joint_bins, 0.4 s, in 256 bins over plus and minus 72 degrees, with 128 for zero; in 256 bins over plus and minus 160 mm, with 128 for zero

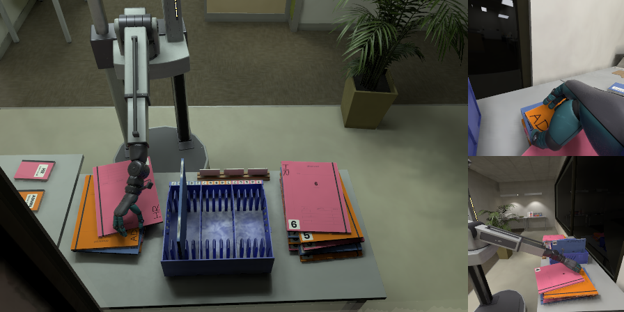R joints 7 66 174 109 18 -56, 830 -123 76, 63 16 -76, 47 -86 21, 53, tips 16 14 122, 21 82 123, 4 82 123, -13 83 120, -27 84 106. Torso joints 713. Base. Camera 1605 62 1359, -63 17 -76, 22 97 3

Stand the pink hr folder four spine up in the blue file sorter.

128 131 126 135 129 120 149 128 128 128 128 128 128 128 128 128 128 128 128 128 127 128 128 128 128 128
